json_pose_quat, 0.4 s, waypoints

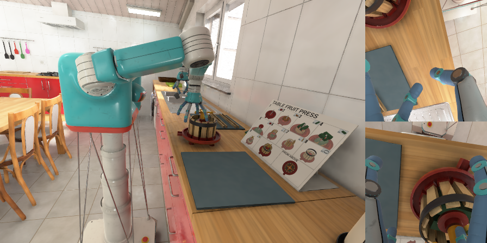R 400 -38 167, 1 1 -100, 53 84 1, 126, tips 0 -78 120, 78 0 120, 0 77 121, -78 0 120. L 373 243 243, 0 0 -100, -85 -52 0, 20, tips 0 17 123, 96 0 109, 0 -16 123, -96 0 109. Base. Camera 243 -845 416, 13 94 -32, 99 -11 8
{"right": {"position": [0.400, -0.038, 0.167], "rotation": [0.004, 0.278, 0.960, 0.006], "gripper": 0.126, "thumb": [0.000, -0.078, 0.120], "index": [0.078, 0.000, 0.120], "middle": [0.000, 0.077, 0.121], "ring": [-0.078, 0.000, 0.120]}, "left": {"position": [0.373, 0.243, 0.243], "rotation": [0.001, -0.873, 0.489, 0.002], "gripper": 0.020, "thumb": [0.000, 0.017, 0.123], "index": [0.096, 0.000, 0.109], "middle": [0.000, -0.016, 0.123], "ring": [-0.096, 0.000, 0.109]}, "base": [0.000, 0.000, 0.000]}

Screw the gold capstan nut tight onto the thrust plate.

{"right": {"position": [0.426, 0.017, 0.166], "rotation": [0.003, 0.277, 0.961, 0.005], "middle": [0.000, 0.076, 0.121], "ring": [-0.077, 0.000, 0.120]}, "left": {"index": [0.096, 0.000, 0.108], "middle": [0.000, -0.017, 0.123]}}
